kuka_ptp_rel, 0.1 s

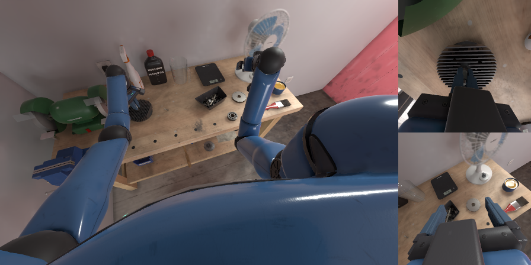R joints 23 27 133 0 -110 0, 553 -416 1178, 71 -30 -64, -39 -92 0, 94. L joints -5 52 49 0 -101 55, 706 165 949, 0 0 -100, 78 -63 0, 11. Torso joints 678. Camera 91 -21 1585, 46 -15 -88, -32 -95 0

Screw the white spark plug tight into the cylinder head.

L: PTP_REL {A1 0.01, A2 -0.04, A3 0.07, A4 0.01, A5 -0.03, A6 -12.43}
L: GRIP(8.1)
